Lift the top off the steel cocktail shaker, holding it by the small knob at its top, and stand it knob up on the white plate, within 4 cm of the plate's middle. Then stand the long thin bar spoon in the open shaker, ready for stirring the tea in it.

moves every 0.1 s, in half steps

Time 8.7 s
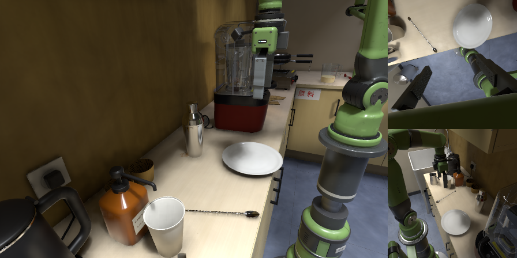C525 R542539381500600500546500589104

R500500500500500500471
R494522511501498498500
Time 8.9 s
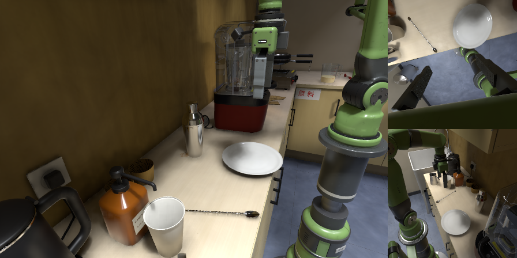C525 R541539381500600500546500589098

R485556527504496495500
R471574544505496491500
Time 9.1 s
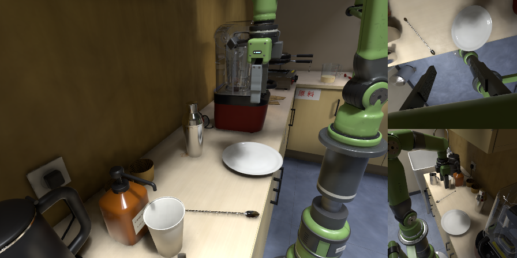C525 R539546384502600502545497589075

R458572556503496490500
R445562563503496490500
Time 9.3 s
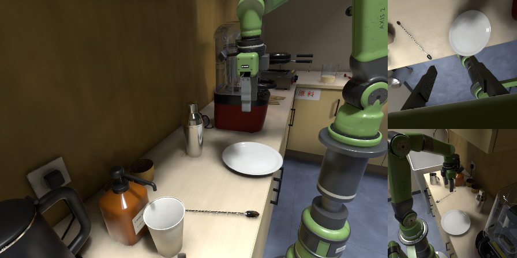C525 R535553390506600503543495590075

R438556568502496488500
R434546570501496490500
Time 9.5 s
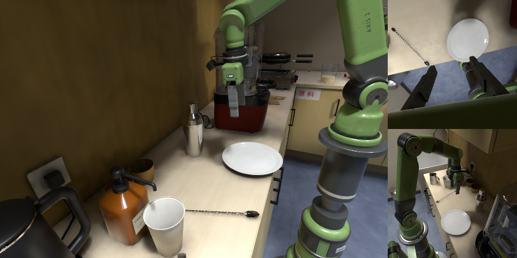C525 R528559397511599503542493591075

R433540571499496492500
R432532576499496494500
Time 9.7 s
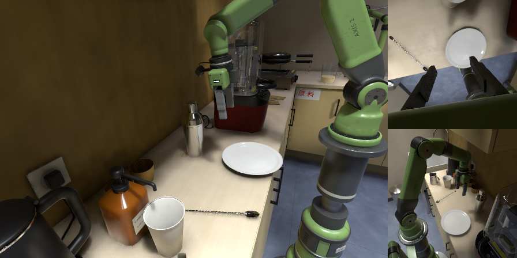C525 R521563405514599503540492591075

R432526576499496494500
R432508579498496496500
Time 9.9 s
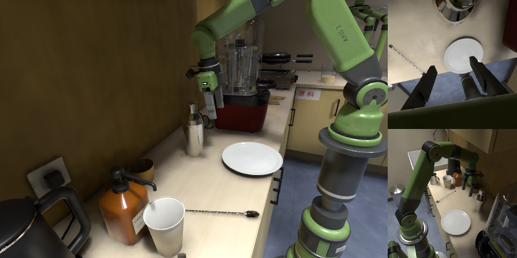C525 R514565413516599502538491592075

R432488579497496500500
R433468574498496509500
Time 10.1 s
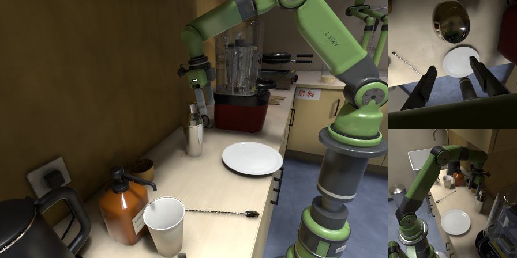C525 R506563421515599501537493593075

R429454563497494516500
R436466546498494522500
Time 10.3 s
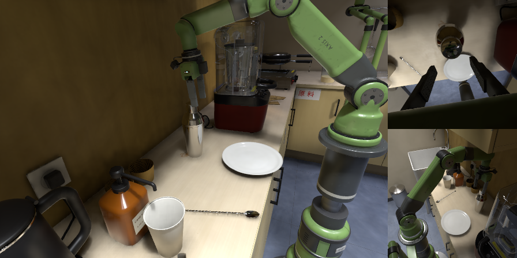C525 R499558427509600500536496593075

R449498530498494522500
R469514516500496516500
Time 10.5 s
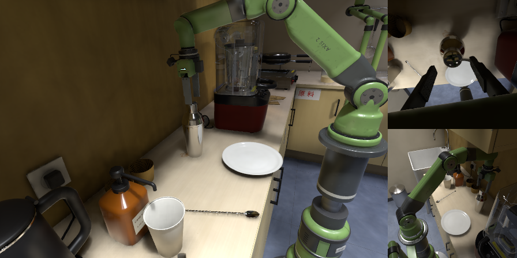C525 R495559430502600500534500594075

R486510507
hold
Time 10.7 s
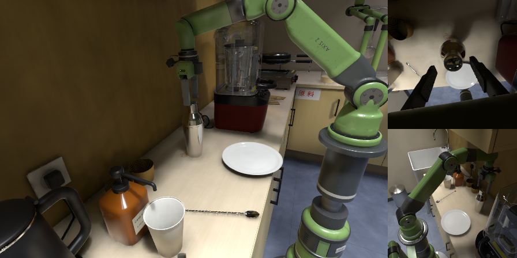C525 R494560430501600500534500594075

hold
R500502500500500503491
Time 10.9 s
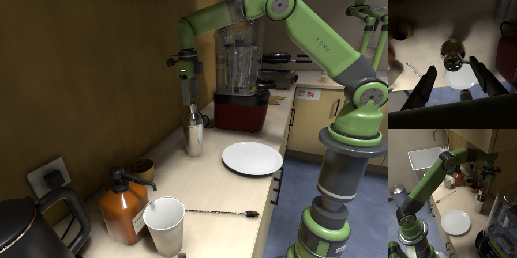C525 R494560430500600500534500594075

R500518500
R500532500500500500500
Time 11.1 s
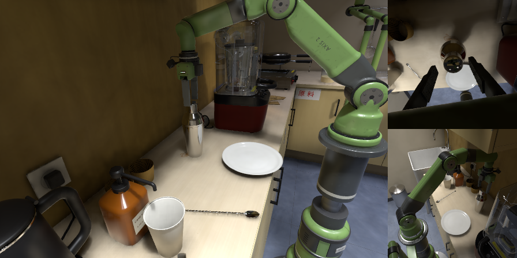C525 R494562430499600500534500594066

R500536500
R500530500
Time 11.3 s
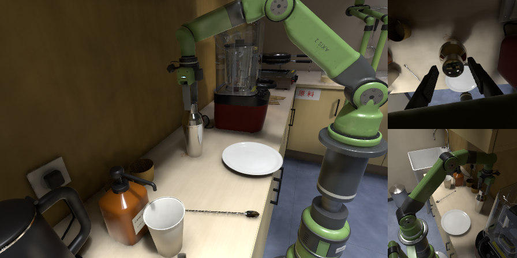C525 R494566430500600500534500594066

R500516500
hold
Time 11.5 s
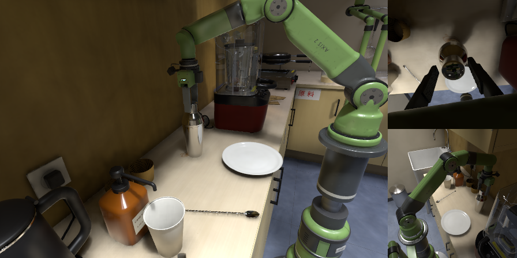C525 R494567430500600500534500594066

R502500501
R502500501500500500464
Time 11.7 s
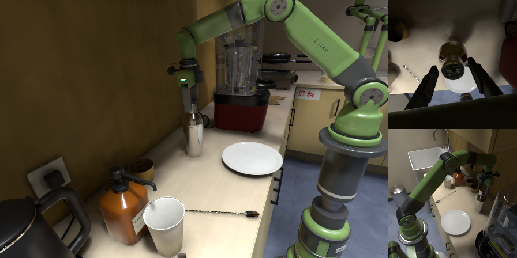C525 R494567430500600500534500594066

hold
hold
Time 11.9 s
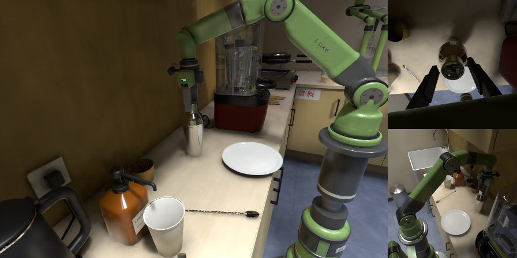C525 R494567430500600500534500594059

hold
hold
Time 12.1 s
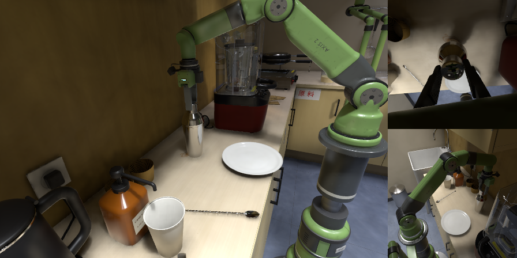C525 R494567430500600500534500594046

hold
hold
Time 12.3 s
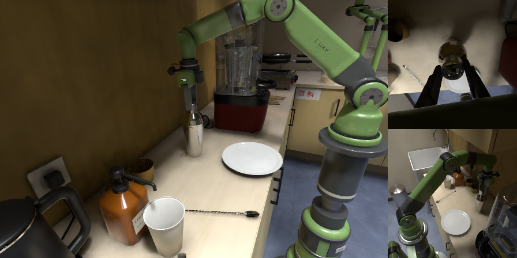C525 R494567430500600500534500594045

hold
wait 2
R498484499
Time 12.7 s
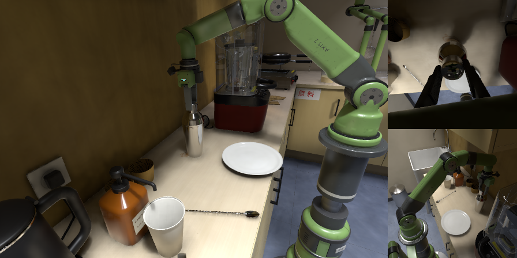C525 R494567430500600500534500594045

R500470497
R502456488
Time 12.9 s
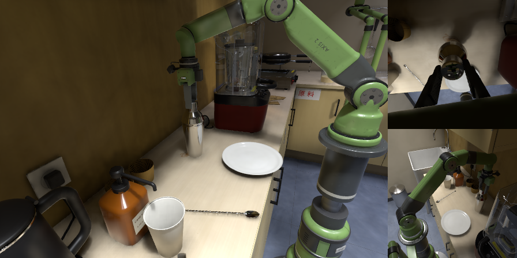C525 R494564430500600500534500594045

R508454475
R523468451500496500500
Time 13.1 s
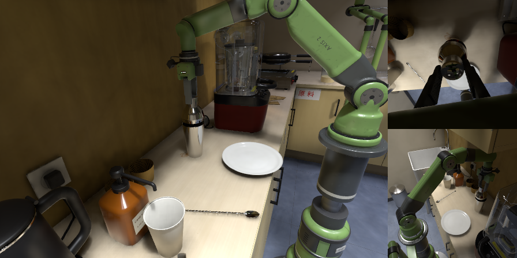C525 R494559428500600500533500594045

R539492431501494498500
R562504429501494498500
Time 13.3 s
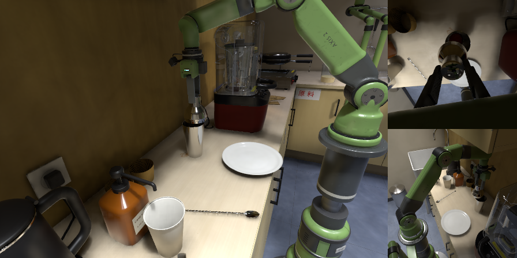C525 R498558421500600501531499595045

R578512440498494499500
R590524461497494500500
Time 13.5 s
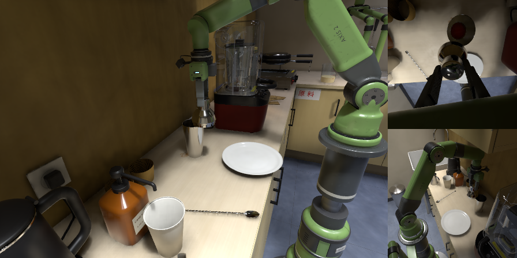C525 R506559415500600501529499596045

R593540476498492499500
R594550490498492499500
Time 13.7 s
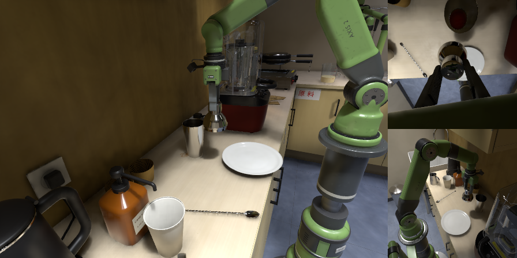C525 R516563412500600500527500596045

R592556499500494500500
R591560503500494500500
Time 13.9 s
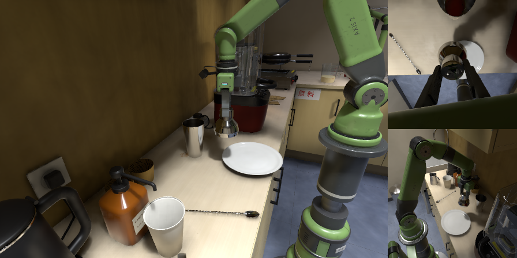C525 R525569412499600500524500597045

R586562504500494497500
R583566504500494497500
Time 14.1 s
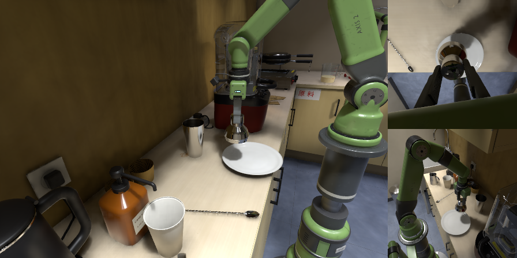C525 R534576412500600500522500598045

R577568504
R556566505500496500500
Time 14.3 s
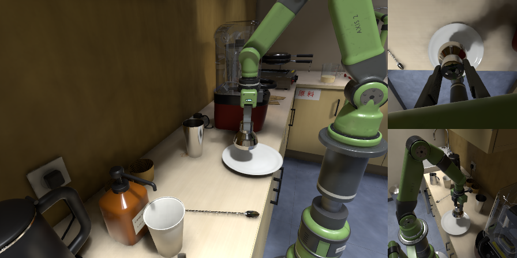C525 R543583413500600500521500598045

R534560503
R516538500
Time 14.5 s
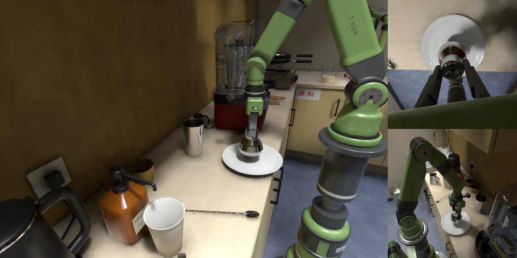C525 R546590413500600500519500598045

hold
hold
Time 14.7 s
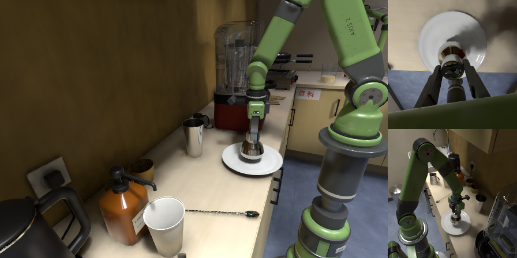C525 R547591413500600500520500598045

hold
hold
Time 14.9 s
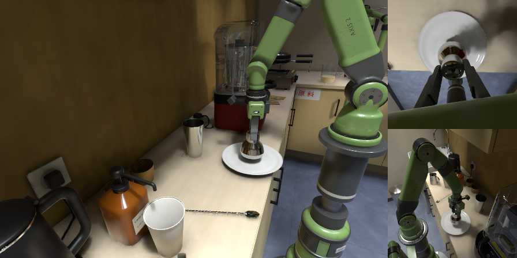C525 R547591413500600500520500598045

R499518502
R500536500
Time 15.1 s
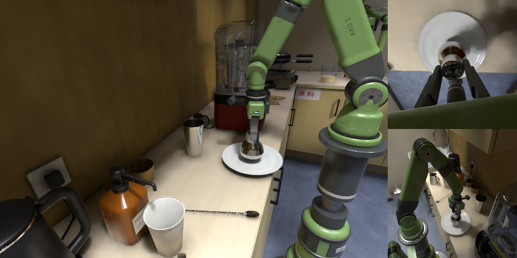C525 R547593413500600500519500598045

R501540498
R500530500
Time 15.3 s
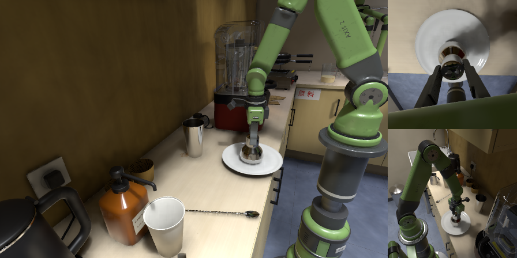C525 R547597413500600500519500598045

hold
R500504500
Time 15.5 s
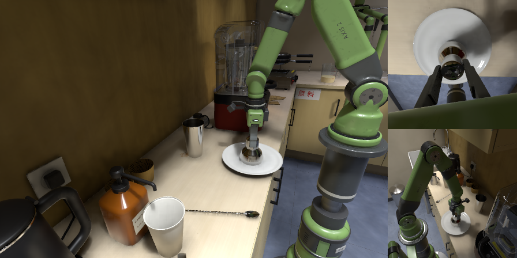C525 R547598413500600500520500598045

hold
hold
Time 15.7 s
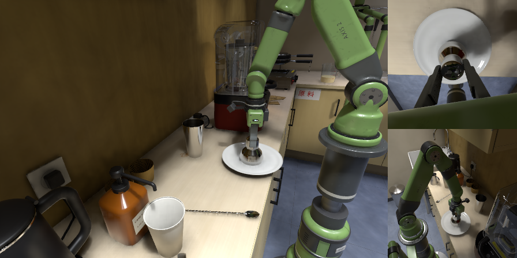C525 R547598413500600500520500598045

R500506500500500500523
hold
